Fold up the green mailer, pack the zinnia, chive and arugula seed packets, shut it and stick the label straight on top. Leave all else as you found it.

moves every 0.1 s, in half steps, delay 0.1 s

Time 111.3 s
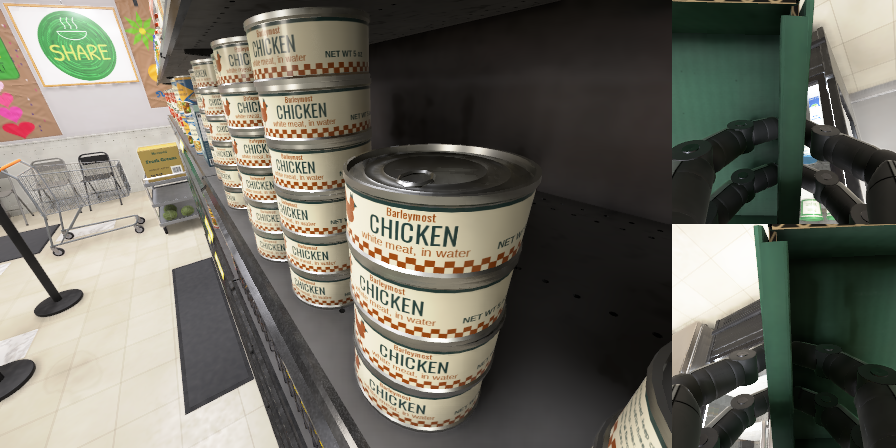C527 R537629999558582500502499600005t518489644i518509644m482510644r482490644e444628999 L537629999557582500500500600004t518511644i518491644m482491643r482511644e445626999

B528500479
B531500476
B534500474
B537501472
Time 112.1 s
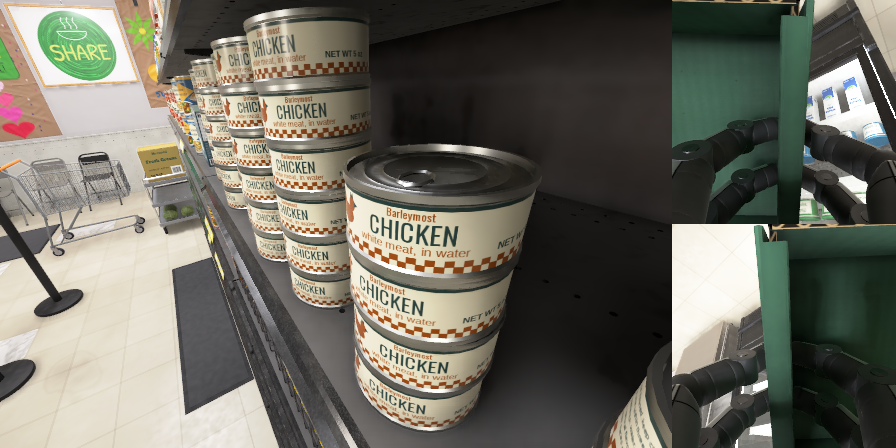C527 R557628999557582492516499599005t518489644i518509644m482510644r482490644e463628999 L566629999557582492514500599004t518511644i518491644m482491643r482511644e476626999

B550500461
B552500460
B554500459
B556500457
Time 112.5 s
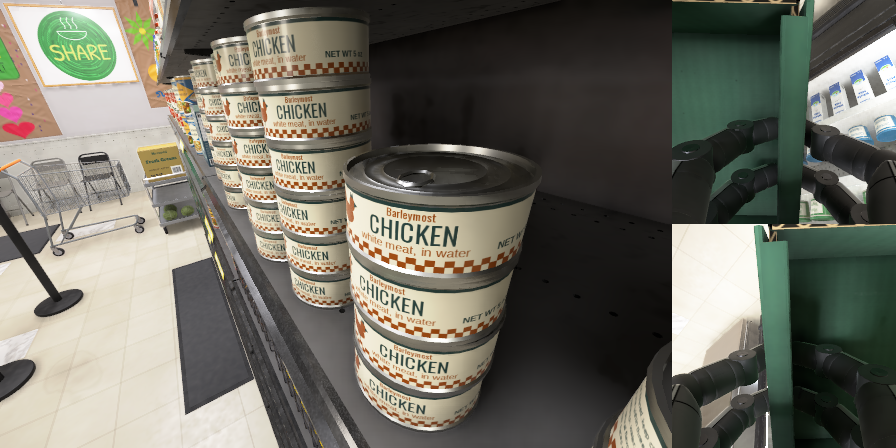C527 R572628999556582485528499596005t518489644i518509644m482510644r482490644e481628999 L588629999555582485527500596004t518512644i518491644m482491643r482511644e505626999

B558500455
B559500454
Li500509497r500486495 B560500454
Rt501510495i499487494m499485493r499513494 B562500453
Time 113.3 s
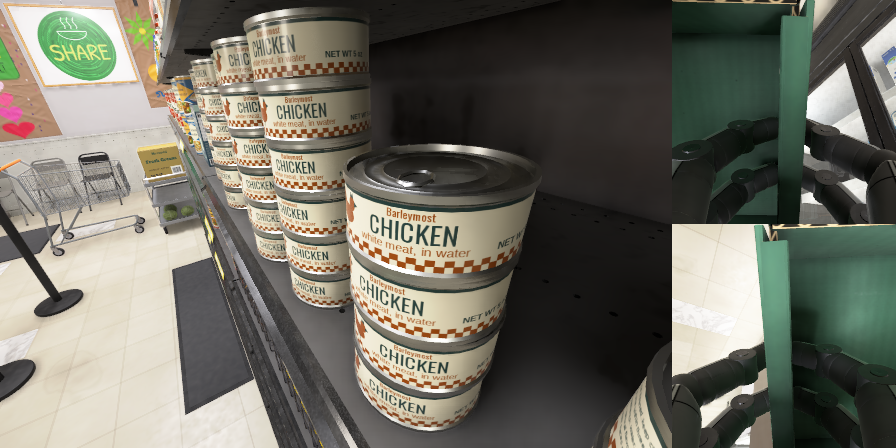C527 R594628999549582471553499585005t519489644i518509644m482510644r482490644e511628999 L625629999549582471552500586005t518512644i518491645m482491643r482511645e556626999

B564500450
B564500451
B564500451
B563499452
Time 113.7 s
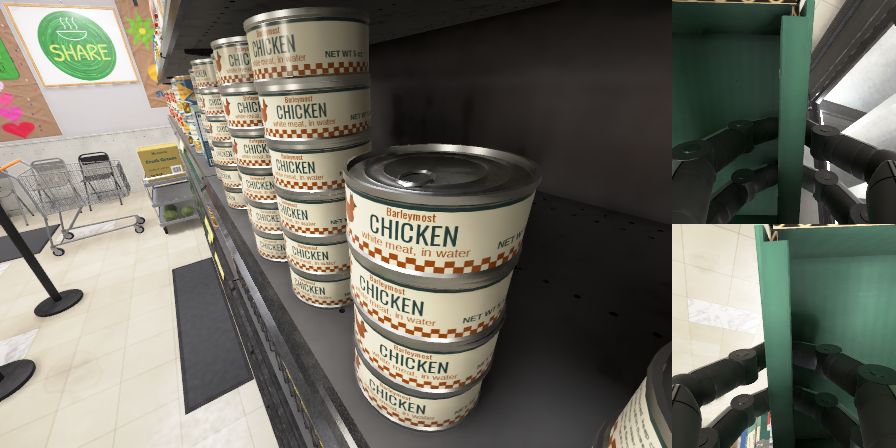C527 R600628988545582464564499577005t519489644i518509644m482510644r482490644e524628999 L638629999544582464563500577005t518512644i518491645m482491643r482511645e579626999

B562500452
B561500453
B560500454
B559500455
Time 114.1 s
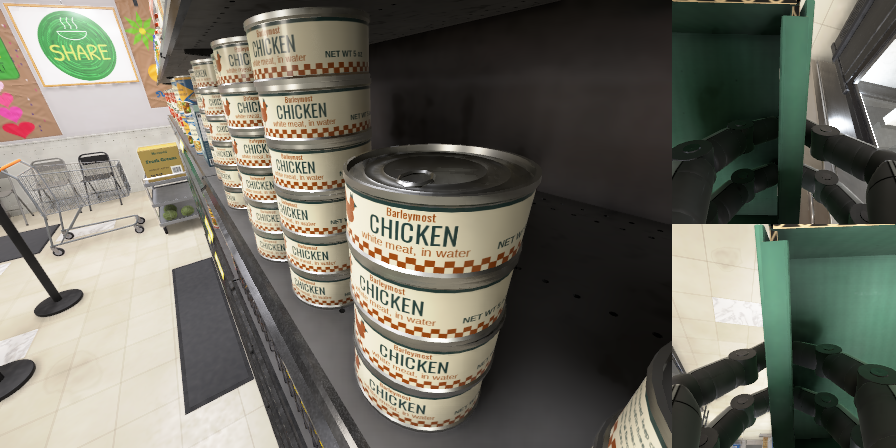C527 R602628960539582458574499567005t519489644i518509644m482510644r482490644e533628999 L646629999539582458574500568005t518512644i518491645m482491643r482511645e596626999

B557500456
B555500457
B553500459
B552500461
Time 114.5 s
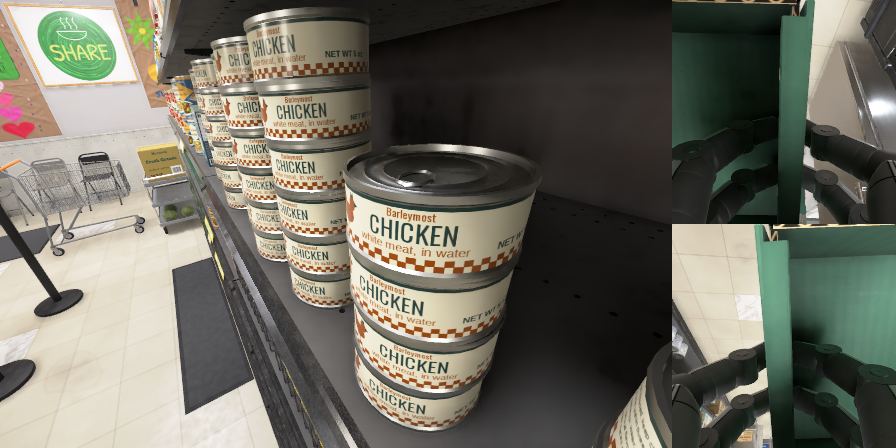C527 R600628933534582453582499557005t519489644i518509644m482510644r482490644e539628999 L649629968533582453582500558005t518512644i518491645m482491643r482511645e609626999

B550500462
B547500464
B544501466
B542501468
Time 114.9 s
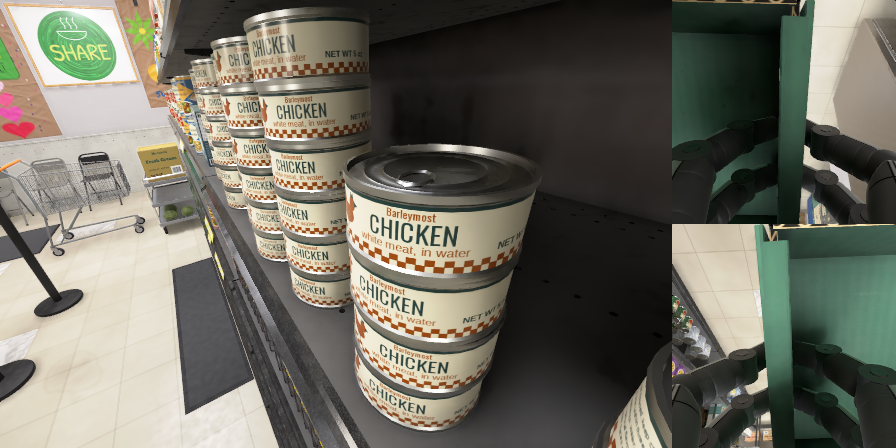C527 R596628911528582450588499548005t519489644i518509644m482510644r482490644e543628987 L648629940528582450587500549005t518512644i518491645m482491643r482511645e617626999

B540501470
B536500472
B533500474
B530500477
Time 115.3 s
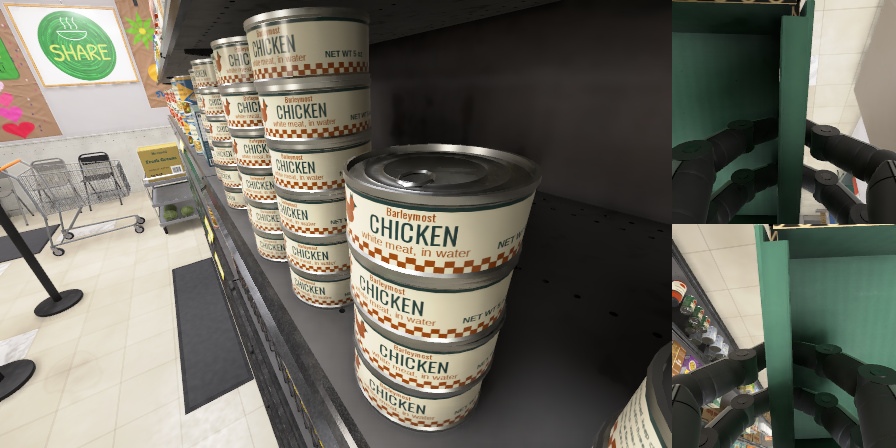C527 R591628894524582448592499540005t519489644i518509644m482510644r482490644e545628975 L646629918524582448591500541005t518512644i518491645m482491643r482511645e622626999

B527501480
B523501482
B520501484
B517500487
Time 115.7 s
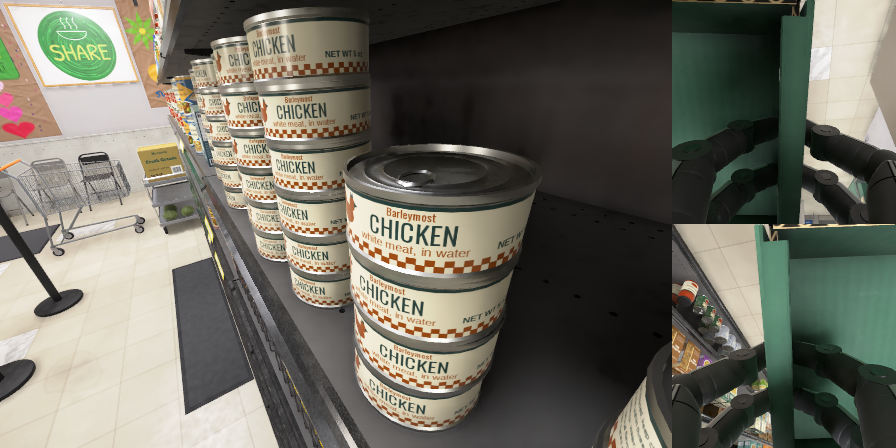C527 R587628883521582446594499534005t519489644i518509644m482510644r482490644e545628967 L643629904521582447593500536005t518512644i518491645m482491643r482511645e624626996

B513500490
B509500493
B506500496
hold
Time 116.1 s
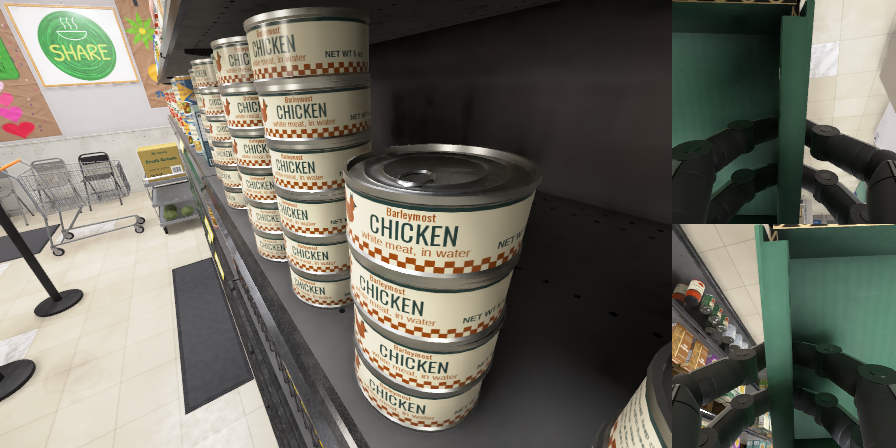C527 R585629878519582446595499532005t519489644i518509644m482510644r482490644e545628964 L641629897519582446594500533005t518512644i518491645m482491643r482511645e625626991

hold
hold
B501500500
B503500500
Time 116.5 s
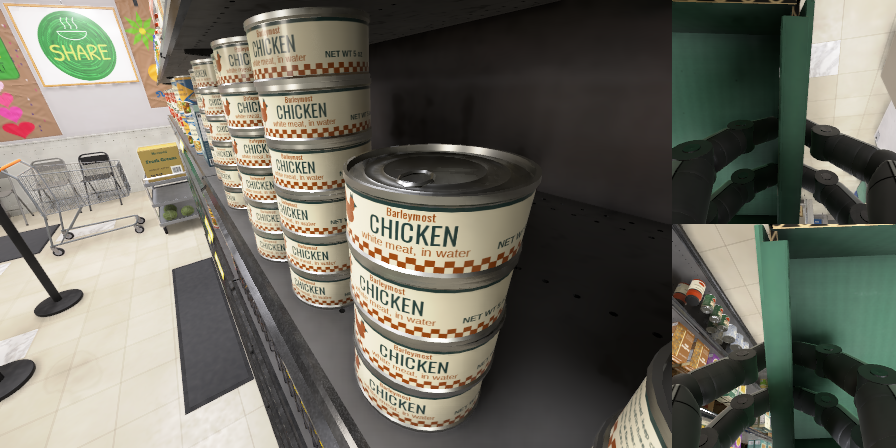C527 R585628878519582446595499532005t519489644i518509644m482510644r482490644e546628963 L641628897519582446594500533005t518512644i518491645m482491643r482511645e625626991

B506501500
B509502500
B512502500
B515502500
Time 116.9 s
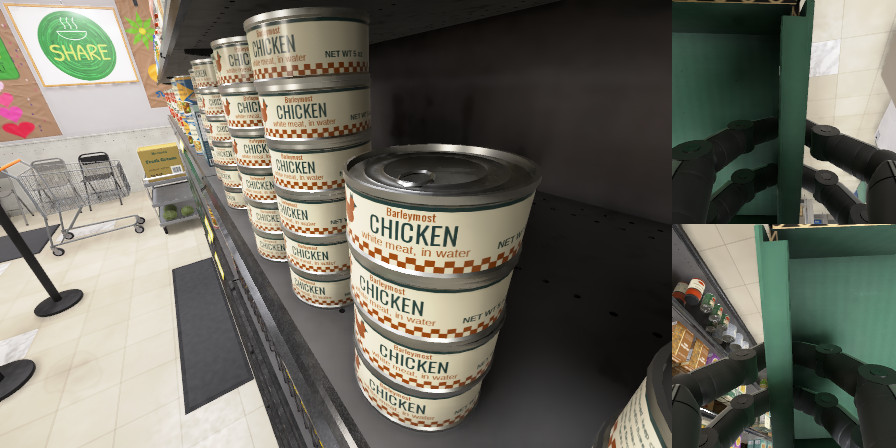C527 R586628875519582446595499532005t519489644i518509644m482510644r482490644e547628960 L642629895519582446594500533005t518512644i518491645m482491643r482511645e627626987

B518503500
B520503500
B523503501
B526504501
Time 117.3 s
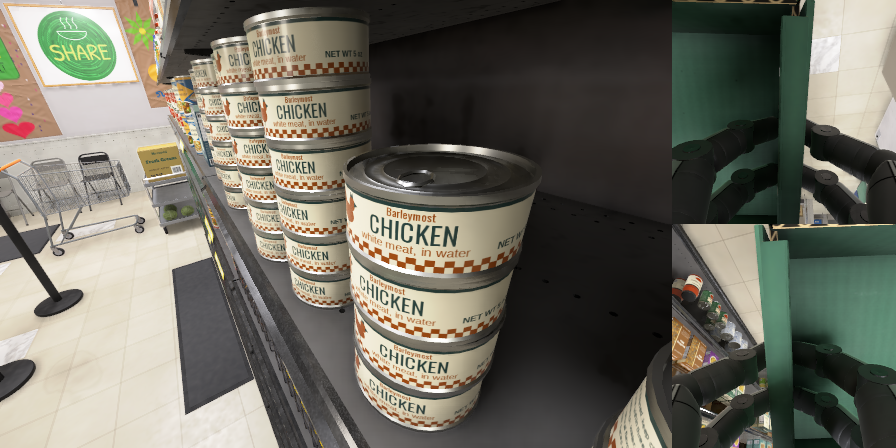C527 R589628869519582446595499532005t519489644i518509644m482510644r482490644e550628955 L645628889519582446594500533005t518512644i518491645m482491643r482511645e630626982

B529505500
B532505500
B535505501
B537506501
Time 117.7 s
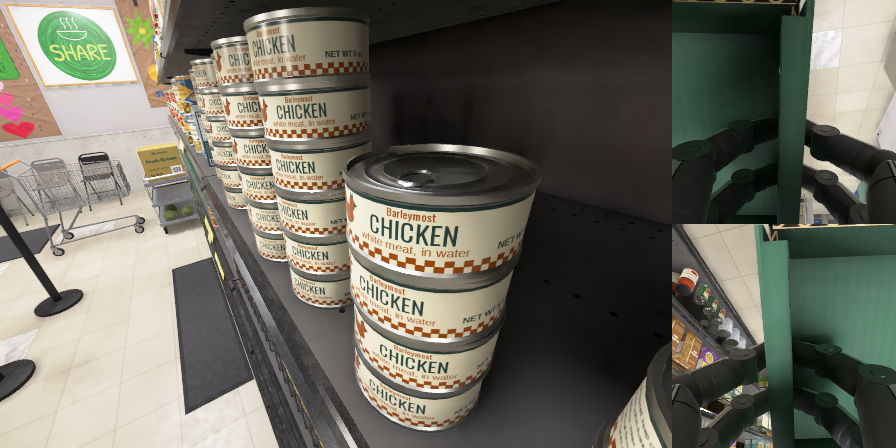C527 R596628857519582446595499532005t519489644i518509644m482510644r482490644e557628941 L652628877519582446594500533005t518512644i518491645m482491643r482511645e637626968

B539506500
B542507500
B544507501
B546507501
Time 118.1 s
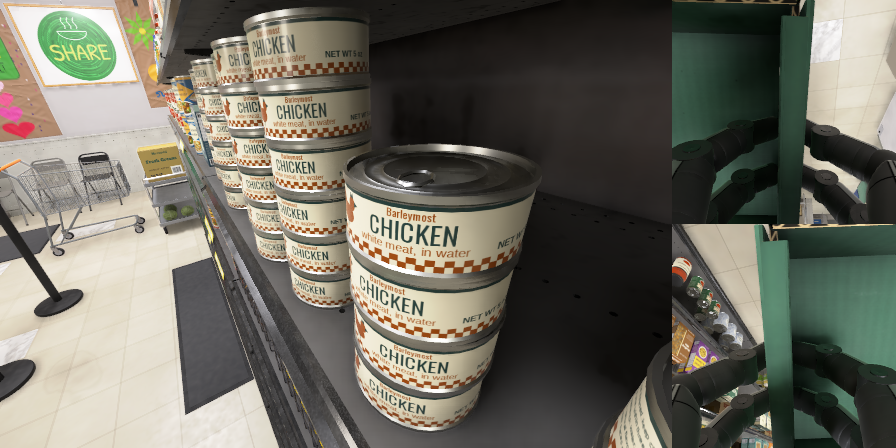C527 R603628844520582446595499532005t519489644i518509644m482510644r482490644e563628930 L659628864519582446594500533005t518512644i518491645m482491643r482511645e643626957

B548507501
Rt499510495i501487493m501486493r501513494 B550508501
B552508501
B554508500
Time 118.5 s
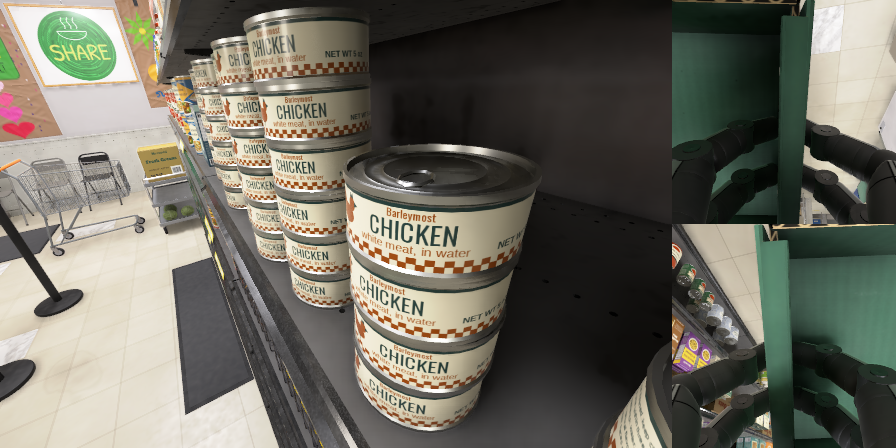C527 R613628826520582446595499532004t519489644i518509644m482510644r482490644e573628912 L669629846519582446594500534005t518512644i518491645m482491643r482511645e653626940

B556509500
B557509501
B559509501
B559509501
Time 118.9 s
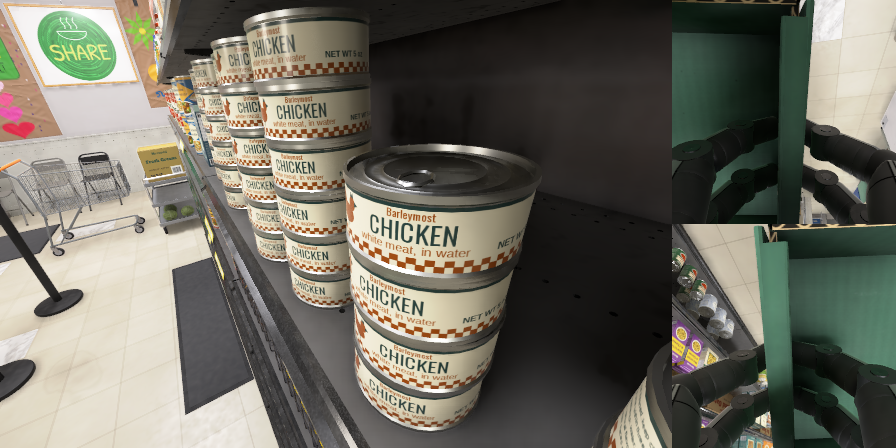C527 R626628803520582446595499532004t518489644i518509643m482510644r482490644e587628886 L682629823520582446594500534005t518512644i518491645m482491643r482511645e667626914

B561510501
B562510501
B563510501
B563510501
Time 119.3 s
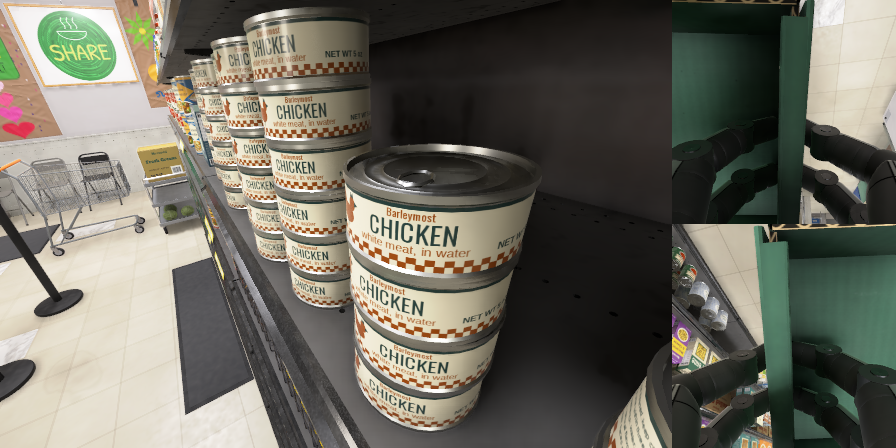C527 R638628780520582446594499533004t518489644i518509643m482510644r482490644e600628863 L695628800520582446594500534005t518512644i518491645m482491643r482511645e680626891

B563510501
B564510501
B565510501
B565510501
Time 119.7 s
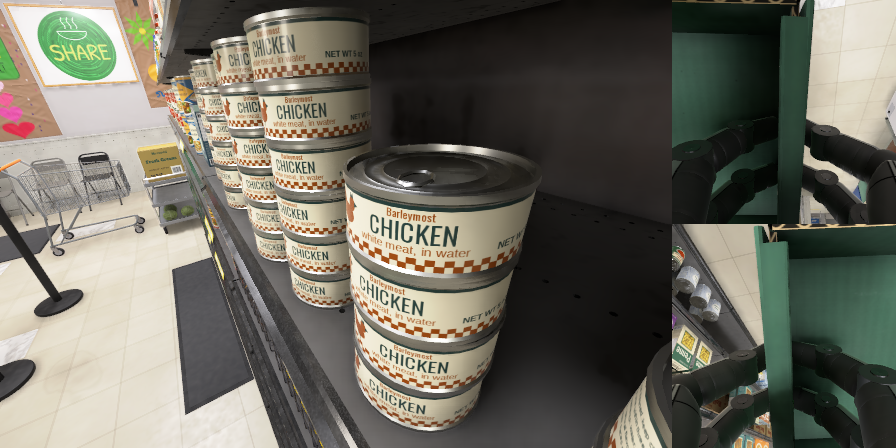C527 R652628757520582446594499533004t518489644i518509643m482510644r482490644e613628839 L708628777520582446594500534005t518512644i518491645m482491643r482511645e693626867

B564510501
B564510501
B564510501
B563510501
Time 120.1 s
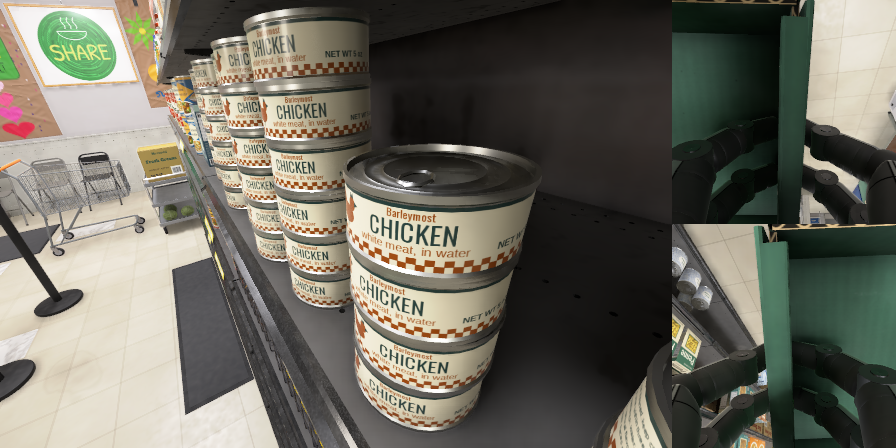C527 R666628733520582446594499533004t518489644i518509643m482510644r482490644e627628815 L722629753520582446594500535005t518512644i518491645m482491643r482511645e706626844

B563510501
B562509501
B561509501
B560509501
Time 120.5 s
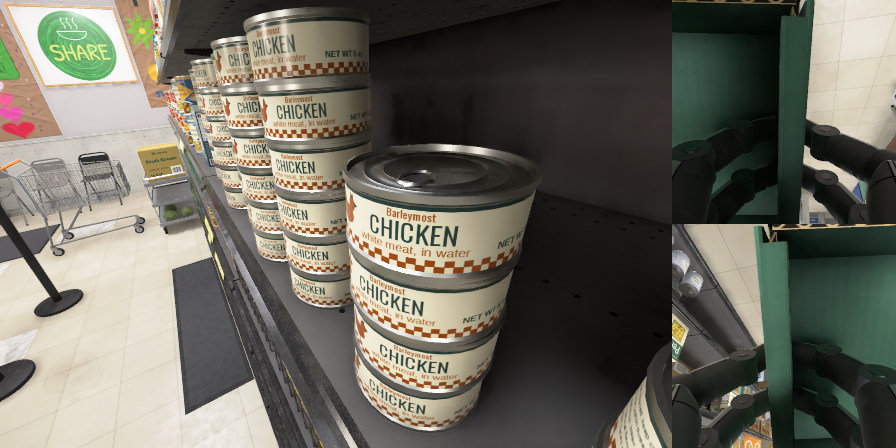C527 R679628710520582446594499534004t518489644i518509643m482510644r482490644e640628792 L735629730520582446594500535005t518512644i518491645m482491643r482511645e719626821

B559510501
B558509501
Lt500493497i500510496r500486494 B556509501
B555508501
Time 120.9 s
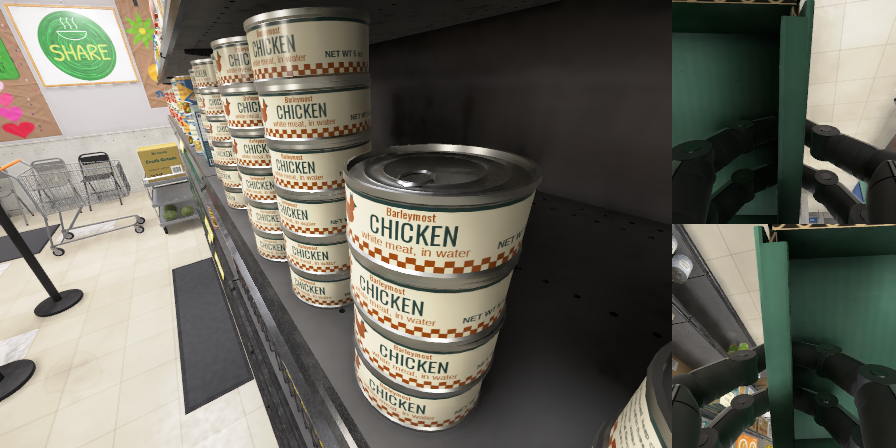C527 R691628688520582446594499534004t518489644i518509643m482510644r482490644e652628770 L747629709520582446594500535005t518512644i518491645m482491643r482511645e731626799

B553508500
B551508500
B549508501
B548508501
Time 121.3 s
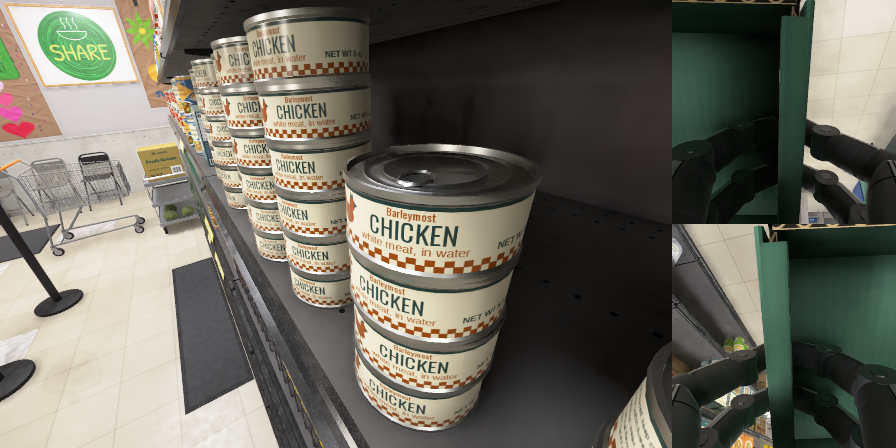C527 R701628671521582446594499534004t518489644i518509643m482510644r482490644e660628756 L757629691520582447594500535005t518512644i518491645m482491643r482511645e739626785

B546507501
B543507500
B540506501
B538506501
